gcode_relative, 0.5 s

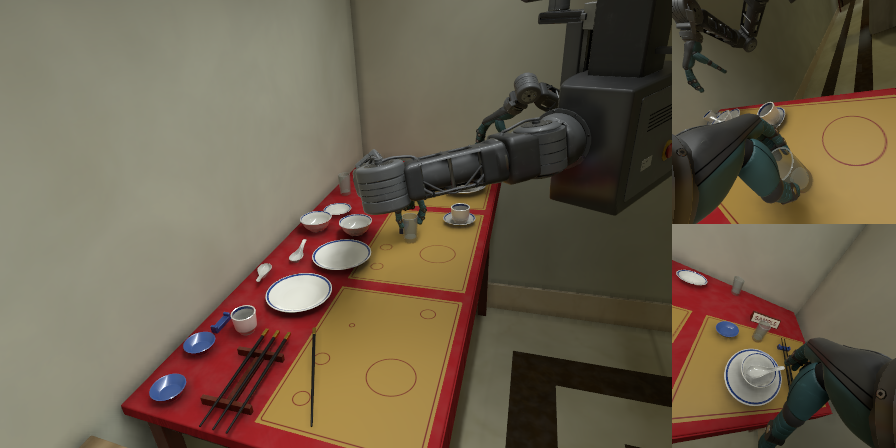R 470 -222 937, 0 0 -100, 100 0 0, 96, tips 15 -12 123, 21 106 124, 4 106 125, -13 107 122. L 437 223 822, -1 0 -100, 25 97 0, 43, tips 15 -17 125, 23 -75 126, 6 -74 125, -10 -40 66. Base. Camera -435 1099 1435, 74 -51 -44, -61 -79 -11

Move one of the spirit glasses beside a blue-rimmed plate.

T2 G91 G1 X-0.1 Y-0.2 Z15.2 A0.0 B0.0 C0.0 S24.8
T2 M100 (thumb) 1.3 -8.9 -1.8
T2 M100 (index) 0.2 3.8 -0.7
T2 M100 (middle) 0.0 3.6 -0.7
T2 M100 (ring) 0.0 0.0 -3.1
